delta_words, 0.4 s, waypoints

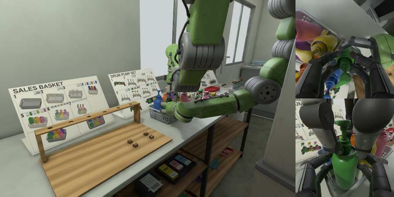R 123 338 892, -16 25 96, 99 0 17, 47, tips 19 -31 145, 18 31 146, -18 34 146, -18 -34 146. L 140 288 888, 0 100 0, -21 0 -98, 22, tips 18 19 147, 18 -19 146, -18 -19 147, -18 21 147. Base. Camera 1276, 0 31 95, 100 0 0

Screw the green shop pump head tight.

R down 1 near 1 tipaway 0 close 15t499522493i500465487m500462487r500538487 L left 6 down 1 near 9 cw 38t500500500i500500500m500506498r500489497 B500500500
